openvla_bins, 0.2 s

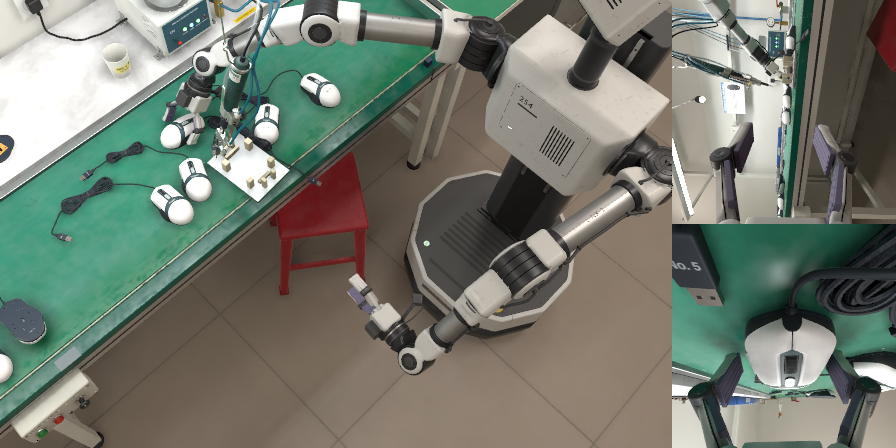R -418 -247 1797, -47 73 50, 70 65 -29, 88. L 44 146 1589, -64 -70 32, -2 44 90, 66. Camera 1532, 4 -44 -90

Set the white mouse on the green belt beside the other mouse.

127 124 118 128 128 128 235 128 128 128 128 128 128 176
